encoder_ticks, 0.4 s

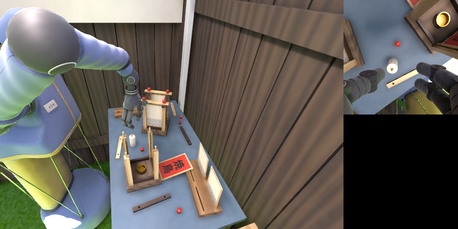R joints 130 22 -114 127 -64 26 -52, 559 -26 1010, -2 -3 -100, -43 -90 4, 50, tips 0 -37 177, 15 35 178, -15 35 178. Torso joints 591. Base. Camera 735 -776 1626, 4 80 -60, 100 -1 5
3527,2297,752,3490,1323,2345,1457,50,0,-37,177,15,35,178,-15,35,178,591,0,0,2048

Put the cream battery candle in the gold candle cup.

3452,2250,746,3525,1367,2232,1408,50,0,-37,176,15,36,178,-15,36,178,591,0,0,2048
